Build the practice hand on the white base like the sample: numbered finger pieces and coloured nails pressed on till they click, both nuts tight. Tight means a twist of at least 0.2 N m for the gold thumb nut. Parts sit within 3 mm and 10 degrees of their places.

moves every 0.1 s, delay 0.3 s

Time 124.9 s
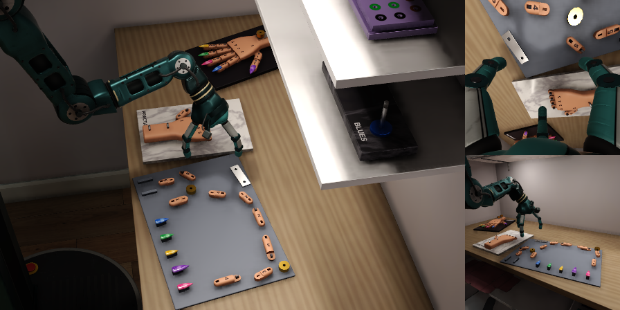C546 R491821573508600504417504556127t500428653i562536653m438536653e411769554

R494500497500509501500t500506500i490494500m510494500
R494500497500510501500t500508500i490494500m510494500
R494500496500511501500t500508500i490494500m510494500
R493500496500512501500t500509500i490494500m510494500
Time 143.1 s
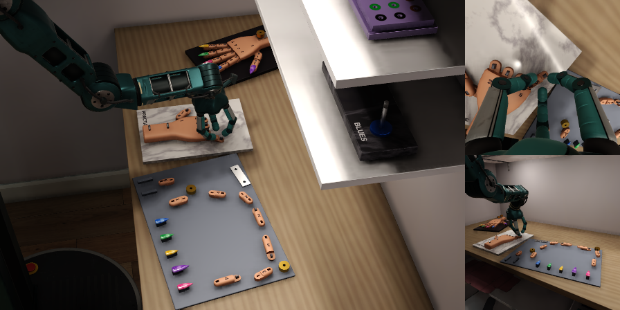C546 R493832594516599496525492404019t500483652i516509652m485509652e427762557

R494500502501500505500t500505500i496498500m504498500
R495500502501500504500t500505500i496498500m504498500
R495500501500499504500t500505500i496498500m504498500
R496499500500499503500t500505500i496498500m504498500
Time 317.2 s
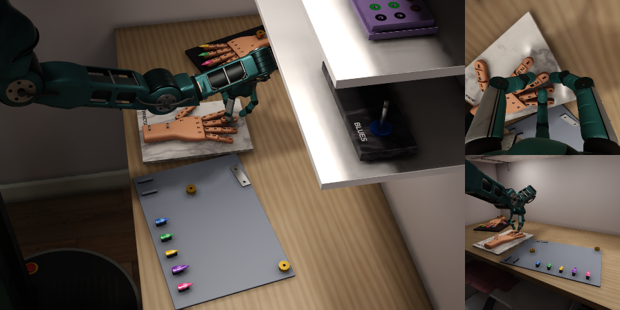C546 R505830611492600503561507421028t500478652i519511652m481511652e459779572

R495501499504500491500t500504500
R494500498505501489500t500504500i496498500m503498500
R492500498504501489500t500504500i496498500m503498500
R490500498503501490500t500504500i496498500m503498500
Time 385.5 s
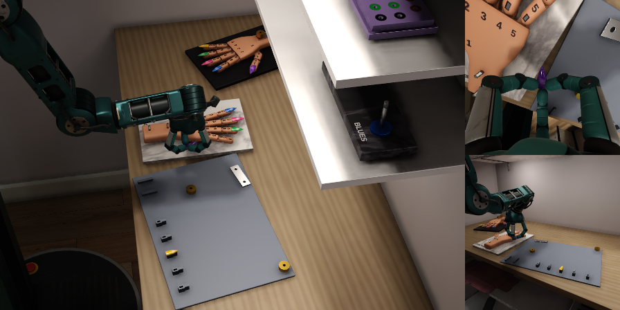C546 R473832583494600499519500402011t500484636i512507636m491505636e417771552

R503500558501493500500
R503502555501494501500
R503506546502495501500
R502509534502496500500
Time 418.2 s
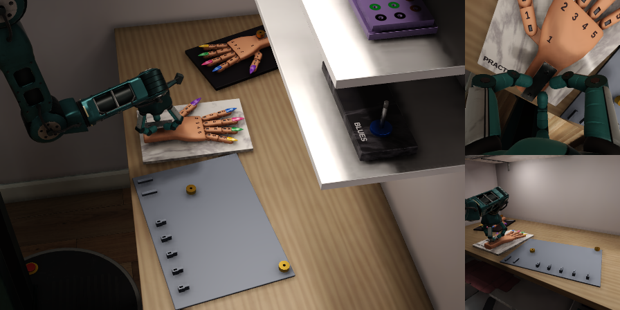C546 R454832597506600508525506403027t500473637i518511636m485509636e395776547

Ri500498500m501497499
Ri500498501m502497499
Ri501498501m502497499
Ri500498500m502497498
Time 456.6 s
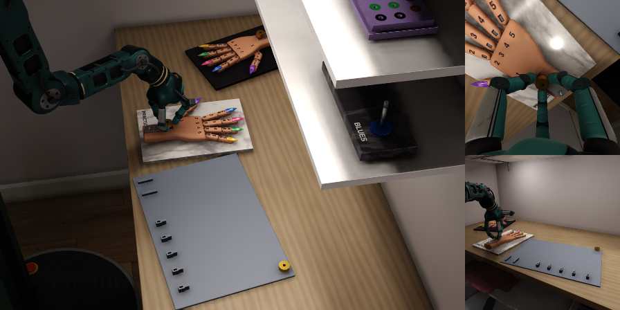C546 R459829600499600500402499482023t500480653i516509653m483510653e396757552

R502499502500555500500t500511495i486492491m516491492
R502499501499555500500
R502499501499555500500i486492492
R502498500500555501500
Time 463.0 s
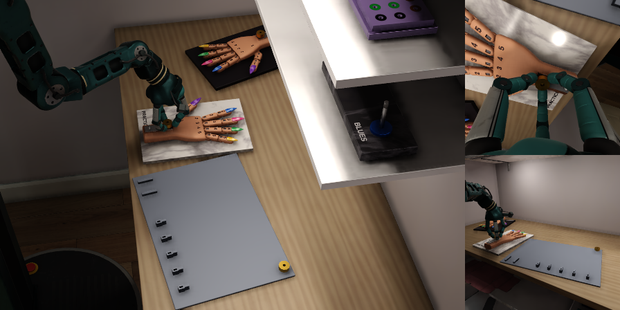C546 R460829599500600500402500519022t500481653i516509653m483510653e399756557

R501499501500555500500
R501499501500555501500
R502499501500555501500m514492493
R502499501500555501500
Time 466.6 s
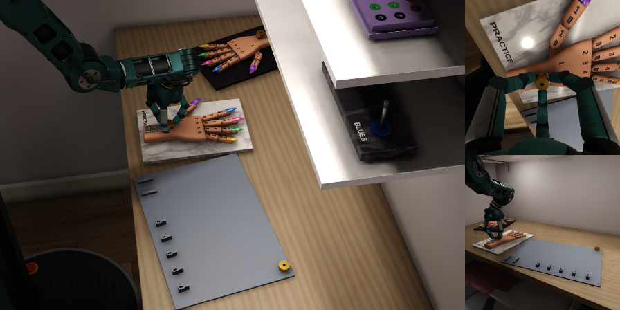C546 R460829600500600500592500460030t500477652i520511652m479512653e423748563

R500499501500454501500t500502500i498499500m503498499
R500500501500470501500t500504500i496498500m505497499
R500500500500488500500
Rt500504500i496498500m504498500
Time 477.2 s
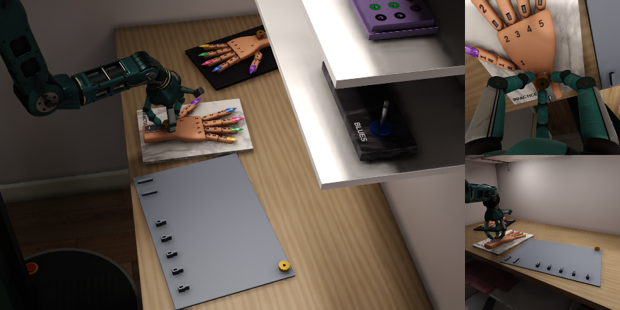C546 R459829600500600501435500424033t500475652i521512652m479512652e395758549

R501487500
R500487500
R500491500
hold
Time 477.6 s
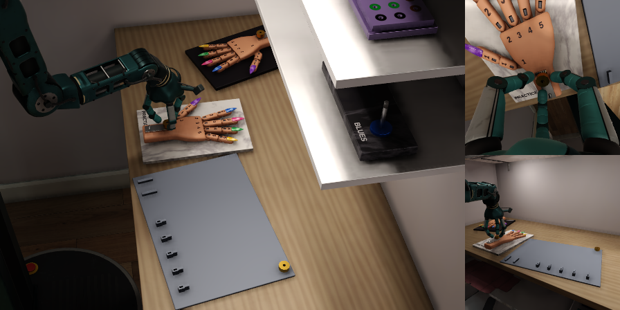C546 R460826600501600501435501424033t500475652i521512652m479512652e395758549

hold
R500500500
hold
Re500503500
Re500507500
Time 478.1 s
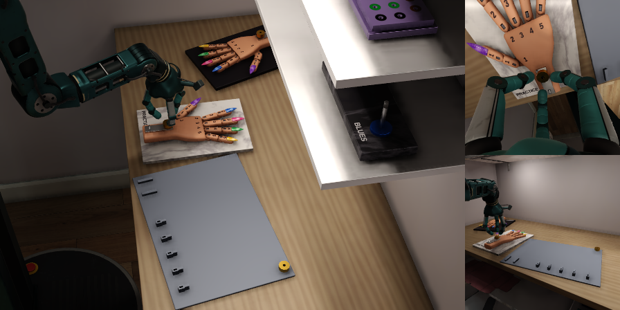C546 R460823600500600501435501424033t500475652i521512652m479512652e394758548

R500499500e500510500
Re500511500
Re500513500
Re500516500
Re501518501
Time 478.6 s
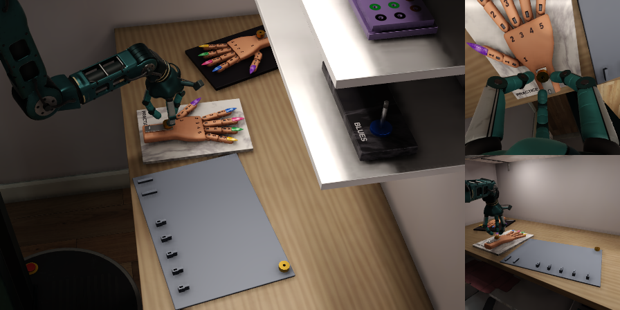C546 R460823600500600501435501424033t500475652i521512652m479512652e394760548

R500499500e501519501
Re502520502
Re503520502
Re503520502
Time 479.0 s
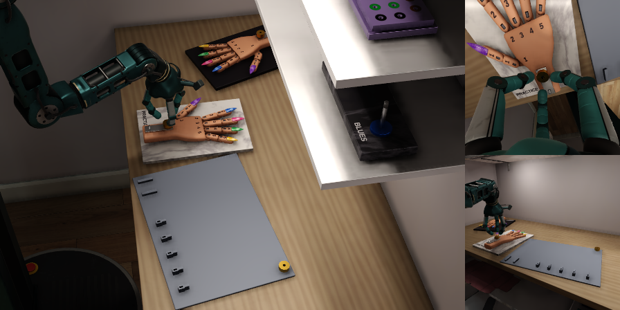C546 R460823600501600501435501424033t500475652i521512652m479512652e394769548

Re504520503
Re505520503
Re505520504
Re506520504
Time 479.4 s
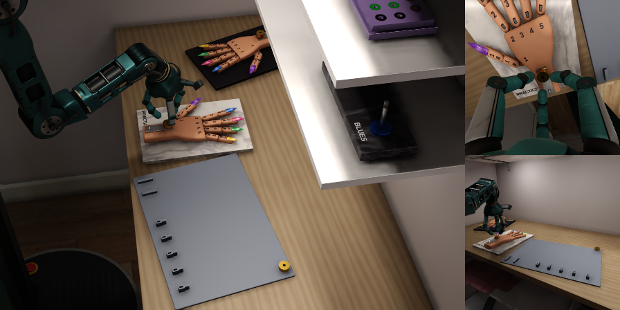C546 R460823600501600501435501424033t500475652i521512652m479512652e395778549

Re506520505
Re506518505
R500501500e506515504
Re505513504
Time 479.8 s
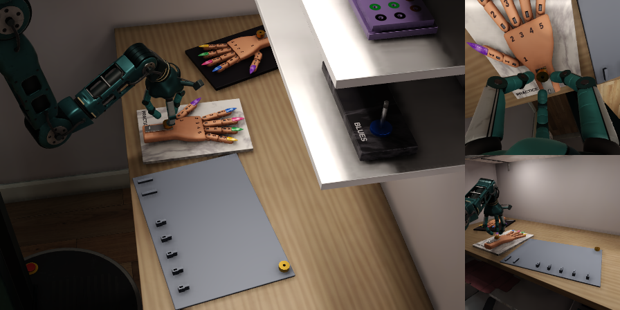C546 R460823600501600501435501424033t500475652i521512652m479512652e397787550

Re505510503
Re504508503
hold
R500501500
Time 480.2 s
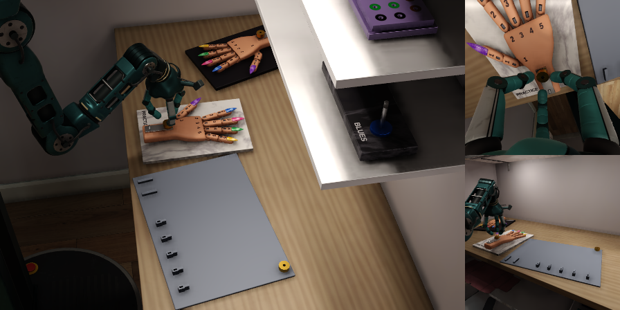C546 R460823600501600501435501424033t500475652i521512652m479512652e399793552

hold
hold
hold
R501488498t500497500i503502500m497502500
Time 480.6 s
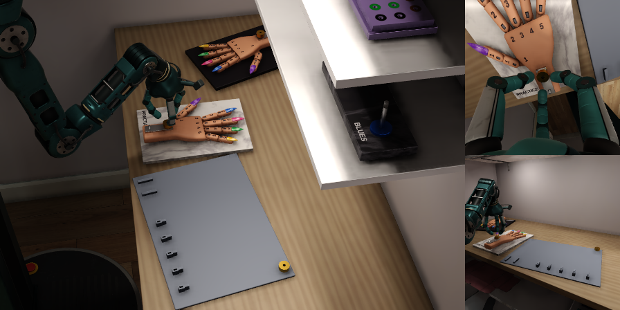C546 R460823600501600501435501424033t500475652i521512652m479512652e399794552

R504475493500501500500
R513470482500504500500
R521473469499506501500
R528482459499507501500
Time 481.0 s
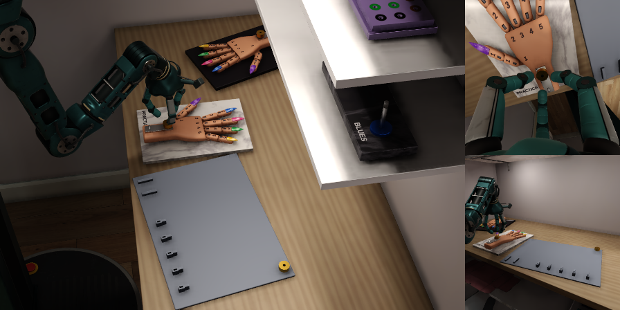C546 R460819599501600501435501424036t500474652i522513652m477513652e400794552

R532492453500508500500
R533498451500509500500
R533500451499509500500
R533500452499508500500
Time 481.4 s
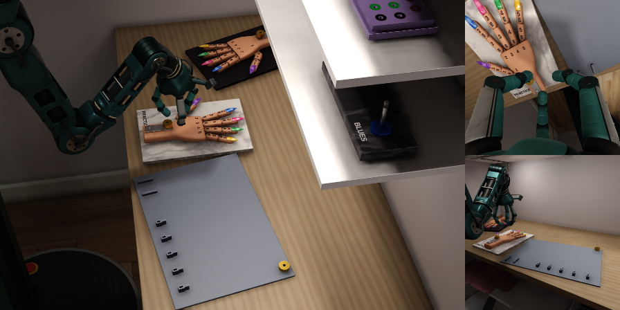C546 R470810585500600501428500431040t500472652i524514652m476514652e408792553

R533500452499508500500
R533500452499509500500
R532500452500509500500
R532500452500509499500
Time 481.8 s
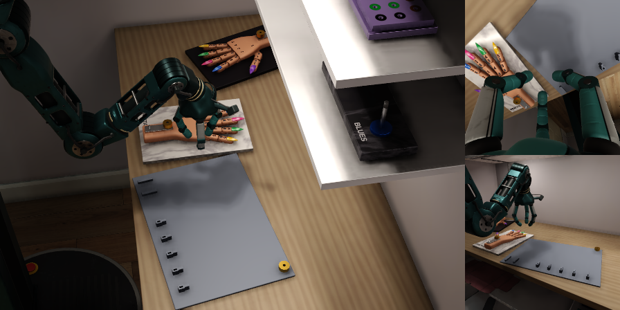C546 R484809563499600501420500441040t500472652i524514652m476514652e415790547

R533500452499509499500
R533500452499509500500
R533500452499508500500
R533500451499508499500
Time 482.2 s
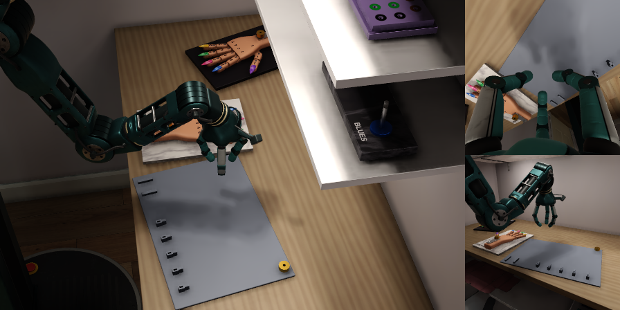C546 R500809539499600501411500454040t500472652i524514652m476514652e428785538

R532500451499509499500
R532500452499509499500
R533500452500509499500
R532499453500508499500
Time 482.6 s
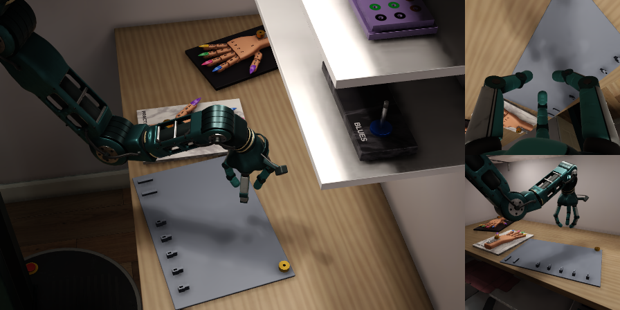C546 R514809517499600500406499466040t500472652i524514652m476514652e439776528

R531499456499508499500
R526500464499507499500
R519500474499505499500
R510500487
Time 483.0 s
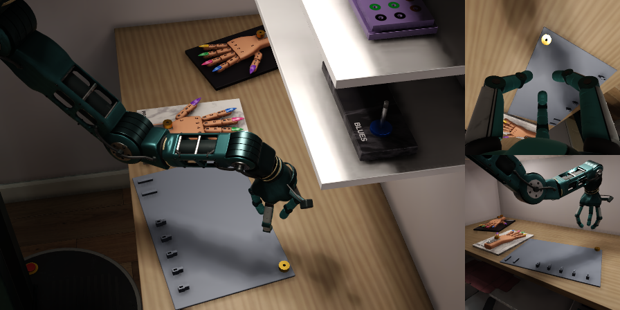C546 R527809496499600501402499478040t500472652i524514652m476514652e450761517

R504499497
R500500501
hold
hold
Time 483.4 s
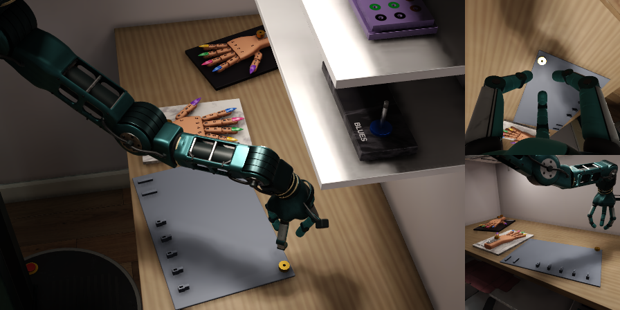C546 R532809489499600500402499482040t500472652i524514652m476514652e455752513

hold
hold
R500502500e501503500
R500508500e501508500
R500515500e501515500
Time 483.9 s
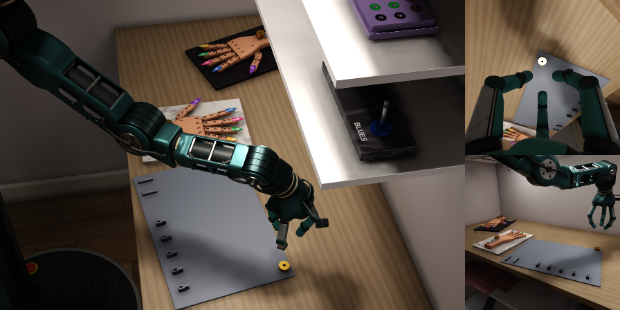C546 R532809489500600500402500482040t500472652i524514652m476514652e455752513

R500522500e500519500
R500524500e500519500
R500521500e501518500
R500518500e501518500
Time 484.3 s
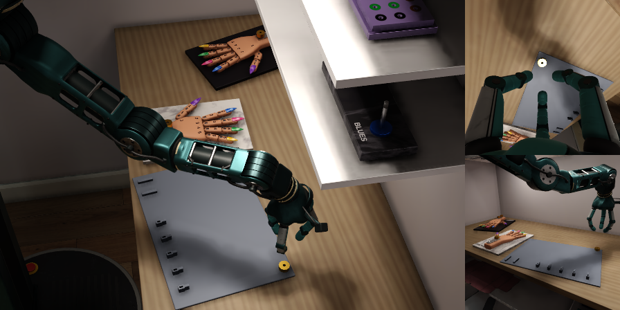C546 R532816489500600500402500482040t500472652i524514652m476514652e455758513

R500517500e501518500
R500518500e501518500
R500518500e500519500
R500518501e500519500
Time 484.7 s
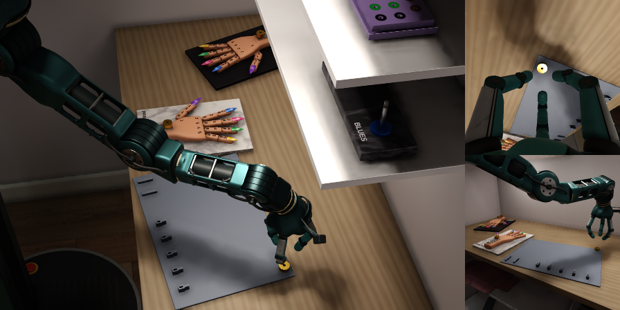C546 R532825489500600500402500482040t500472652i524514652m476514652e455766513

R500514501e500518500
R500507500e501514500
hold
hold
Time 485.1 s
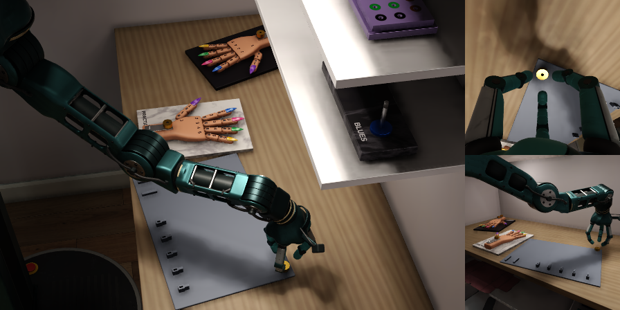C546 R532832489500600500402500482040t500472652i524514652m476514652e455774513

hold
hold
R500507501500501500500
R500512501500502500500
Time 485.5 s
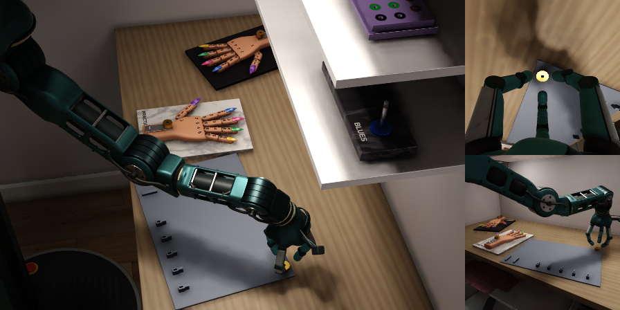C546 R532832489500600500402500482040t500472652i524514652m476514652e455776513

R500514500
R500512500500501500500
R500510500
R500507500
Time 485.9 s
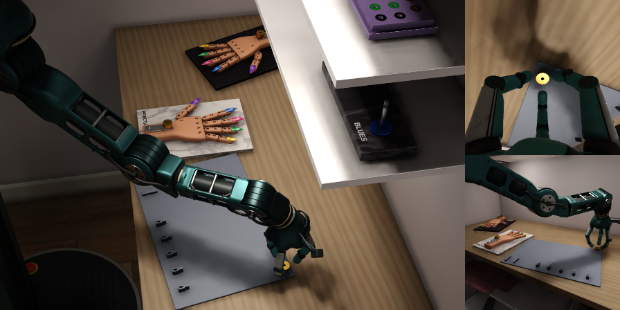C546 R532836489500600500401500484040t500472652i524514652m476514652e455776513

R500503500
R500501500
hold
Rt500505500i497498500m504498500
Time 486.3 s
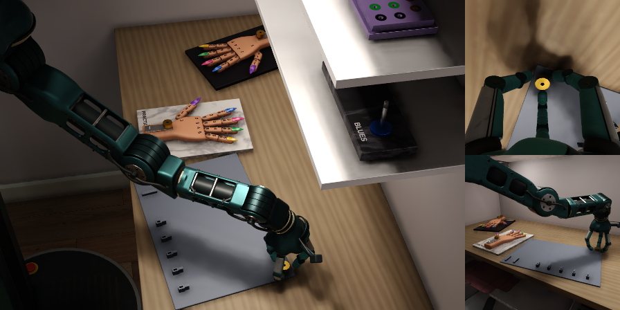C546 R532839489500600500401500485040t500472652i524514652m476514652e455776513

hold
Rt500505500m504498500
Rt500505500i497498500m504497500
Rt500505500i497498500m504498500
Rt500505500i497498500m504498500
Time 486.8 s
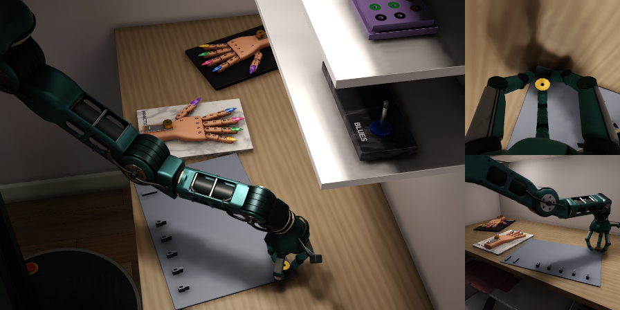C546 R532840489500600500401500485033t500476652i522513652m478512652e455776513

Rt500505500i497498500m504497500
Rt500501500i497498501m505497500
Rt500499500i496498501m500500499
Rt500504499i497498499m504498498
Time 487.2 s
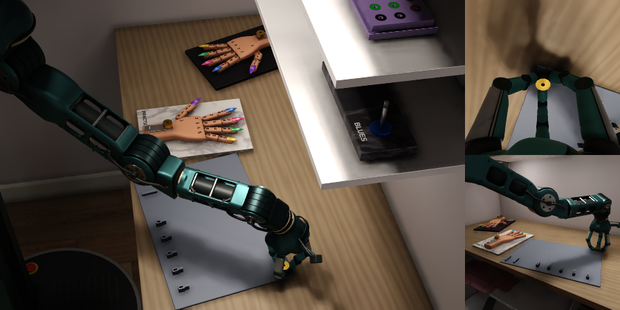C546 R532840489500600500401500485024t500482653i519511652m482510653e455776513

Rt500508497i494496496m508496496
Rt500506497i495497496m507496497
Rt500504498i496498497m506497497
Rm505497498
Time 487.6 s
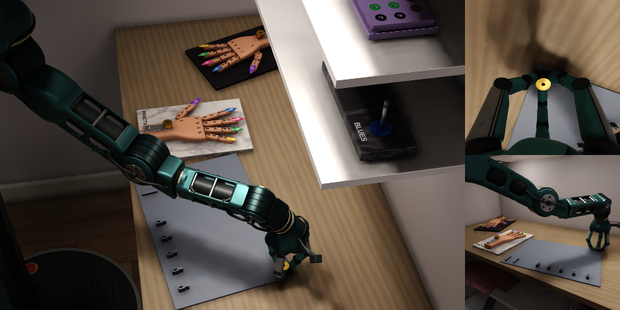C546 R532839489500600500401500485021t500483653i518510653m483510652e455776513

R500497500
R500493500
R500488500
R500484501
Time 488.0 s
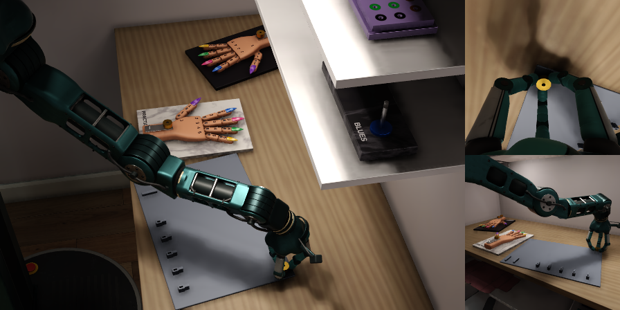C546 R532839489500600500401500484021t500483652i518510652m484509652e455776513

R500485500m506497497
Ri495498498m506497497
Rt500505498m506497497
R500500500m506498497
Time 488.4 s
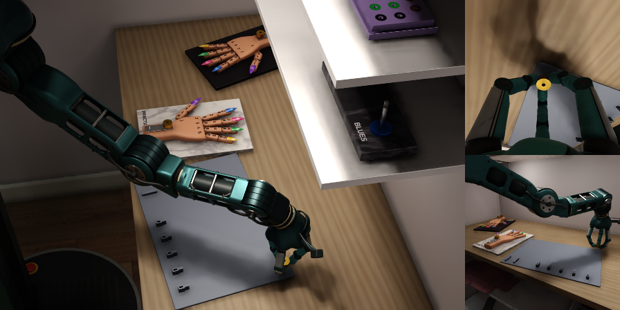C546 R533834489500600500401500485021t500483652i518510652m484509652e455776513

Ri495498498m506498497
R500498500i495498498m507498497
R500492500i494498498m507498498e500493500
R500484500m507498498e500485500
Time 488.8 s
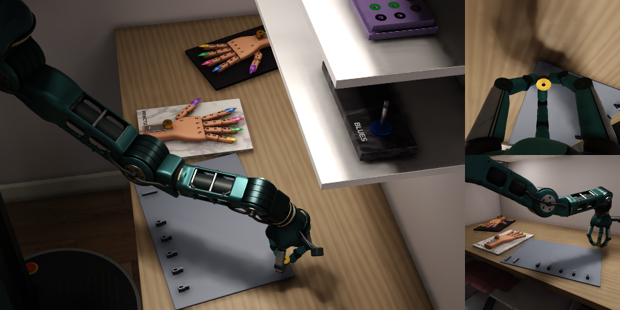C546 R532833489500600500401500485021t500483652i518510652m484509652e455776513

R500477500m507498497e499481500
R499476501m508498497e499481500
R499478501t500506498i494497498m508498497e500480500
R500479500i494497498m508498497e500479500
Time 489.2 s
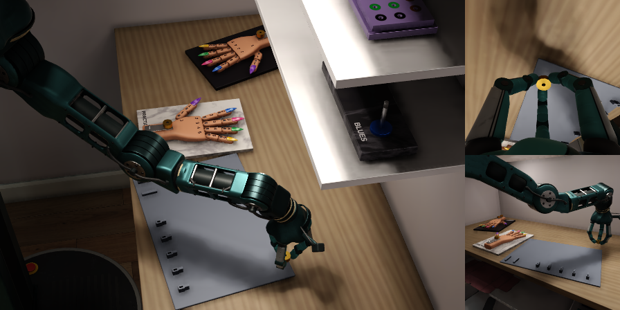C546 R533827489500600500401500485021t500483652i518510652m484509652e455771513

R500480500m508498497e500480500
R500480500m508498497e500480500
R500481500i493497497m508498497e500480500
R500482500i493497497m508498497e500480500
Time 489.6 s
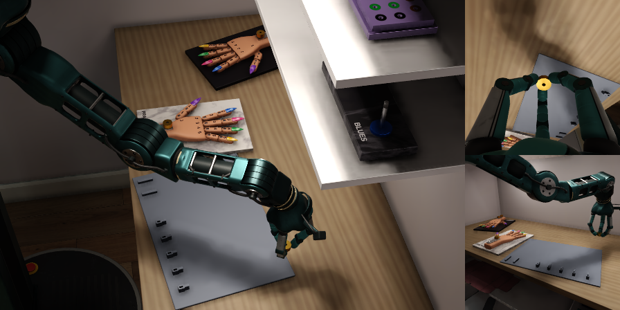C546 R532817489500600500401500485021t500484653i518510652m484509652e455762513

R500488500i493497497m508498497e499482500
Ri493497497m508498497e499490500
Ri493497497m508498497
Ri493497497m508499497
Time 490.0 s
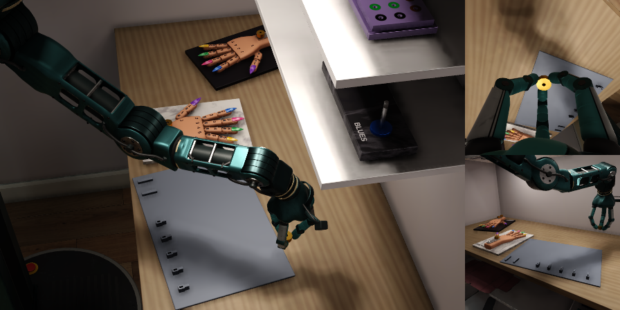C546 R532810489500600500401500485020t500484653i518510652m484509652e455753513

Ri493497497m508499496
Ri493497498m508499497
Ri493498497m508499497 B498500500
Ri493497497m508499497 B488500500
